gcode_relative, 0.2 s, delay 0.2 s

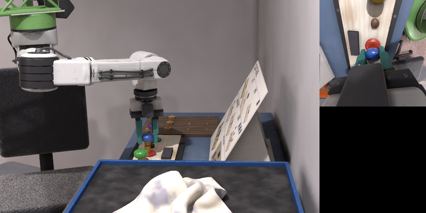R 547 -309 70, 0 0 -100, -93 38 0, 36. Base. Camera -185 -1632 572, 49 83 -26, 86 -51 -3

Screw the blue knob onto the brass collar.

G91 G1 X0.3 Y0.0 Z-0.3 A-0.2 B0.2 C-23.2 S1.4
